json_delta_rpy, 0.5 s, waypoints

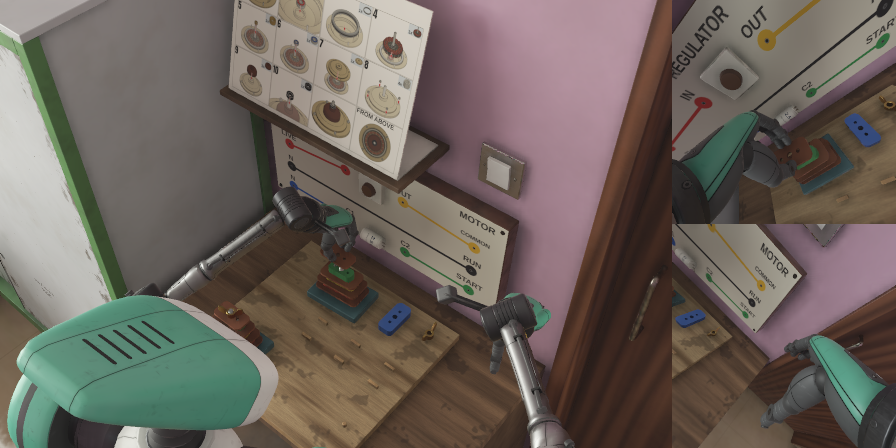R 507 -307 273, 0 0 -100, 100 0 0, 96, tips 15 -12 123, 21 106 124, 4 106 125, -13 107 122, -28 104 102. L 638 90 169, 0 0 -100, -98 20 0, 25, tips 16 -27 124, 23 -66 124, 7 -68 125, -10 -43 56, -22 -42 51. Base. Camera -306 -464 1385, 60 35 -72, 48 -88 -3

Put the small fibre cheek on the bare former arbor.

{"right": {"position": {"x": -0.1, "y": 0.1, "z": 0.0}}, "left": {"position": {"x": 4.2, "y": -5.7, "z": -10.9}, "rotation": {"roll": -0.1, "pitch": 0.0, "yaw": 2.6}, "grip": 0.11, "thumb": {"thumb_x": 0.5, "thumb_y": -2.6, "thumb_z": -1.0}, "index": {"index_x": 0.0, "index_y": 0.2, "index_z": 0.0}, "middle": {"middle_x": -0.1, "middle_y": 2.6, "middle_z": -1.0}, "ring": {"ring_x": -0.4, "ring_y": 0.6, "ring_z": -0.3}, "little": {"little_x": 0.4, "little_y": 0.0, "little_z": 0.0}}, "base": {"forward": -0.1, "left": 0.0, "turn_left": 0.0}}
